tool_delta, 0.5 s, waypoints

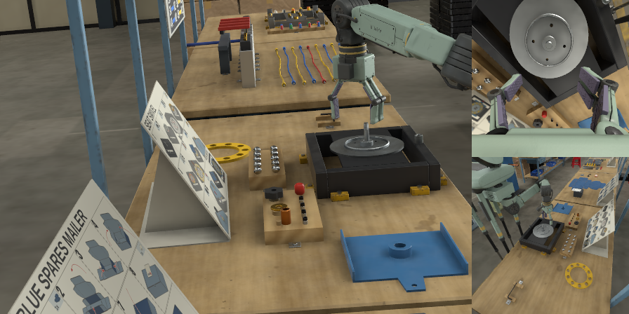R 246 459 1744, 0 100 0, 79 0 -61, 98. Base. Camera 614, -3 29 96, 100 9 0

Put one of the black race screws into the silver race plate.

R363508529500500431433 B500500500
